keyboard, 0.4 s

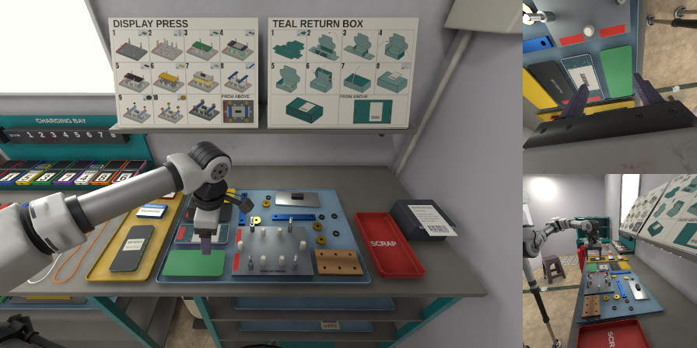R -133 451 325, -15 99 -2, 5 -1 -100, 79. Base. Head 0 38. Camera 562, 0 62 79, 100 0 0

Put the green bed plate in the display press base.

> a38 f35 s17 i1 e2 l7 z2
